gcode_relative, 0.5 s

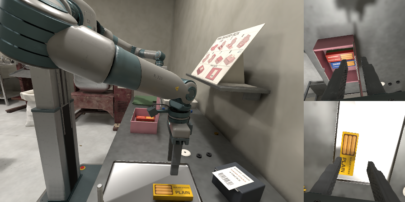R 534 -483 117, 0 0 -100, 4 100 0, 56. L 543 237 248, -4 -42 -91, 100 -6 -2, 30. Base. Camera 418 -889 461, 7 96 -28, 100 -6 6

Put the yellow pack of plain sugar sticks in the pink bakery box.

T1 G91 G1 X3.5 Y-10.8 Z-34.0
T2 G91 G1 X0.0 Y-0.3 Z0.1
